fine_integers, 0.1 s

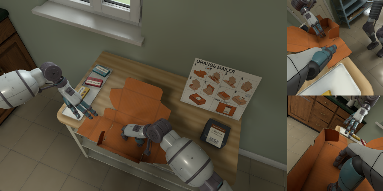R 585 -25 843, 0 0 -100, 18 98 0, 56, tips 21 20 153, 30 96 155, 6 96 154. L 637 347 870, 1 15 -99, 9 98 15, 35, tips 72 -128 92, 37 -177 119, 6 -190 125. Base. Camera 224 -156 1823, 55 15 -82, 34 -94 6
58542,-2541,84295,-2762,-31294,-28,5590,2124,1990,15312,2976,9632,15451,580,9608,15436,63726,34678,87040,1489,31272,2338,3538,7238,-12781,9193,3744,-17728,11947,616,-18990,12545,0,0,0

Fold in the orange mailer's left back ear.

58469,-2602,83195,-2778,-31265,-26,5386,2239,2227,15322,2984,9770,15474,579,9594,15445,67536,34787,85309,81,31234,2955,3533,7210,-12790,9196,3751,-17751,11899,570,-18987,12548,1,-7,3
